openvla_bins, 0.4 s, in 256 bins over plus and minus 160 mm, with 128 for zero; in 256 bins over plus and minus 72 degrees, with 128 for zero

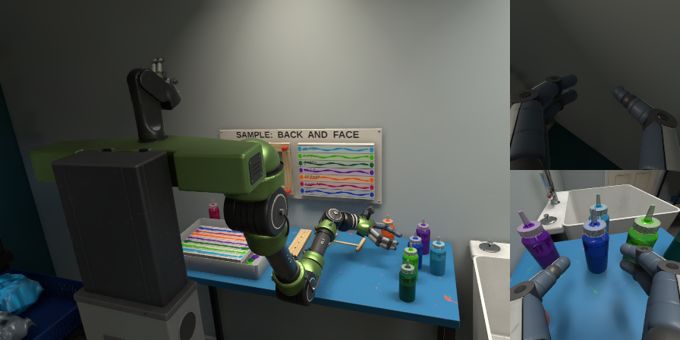R 501 247 1395, 84 38 -38, -50 28 -82, 65, tips 0 -42 145, 12 40 146, -12 41 147. L -398 -439 1671, -1 -77 64, 11 64 76, 46, tips 0 32 145, 12 -31 146, -12 -31 147. Base. Camera 805, -10 -95 -30

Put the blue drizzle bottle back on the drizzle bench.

116 110 128 128 128 128 133 128 128 128 128 128 128 128 128 128 128 128 128 128 128 128 93 128 128 128 128 128 128 128 128 128 128 128 128
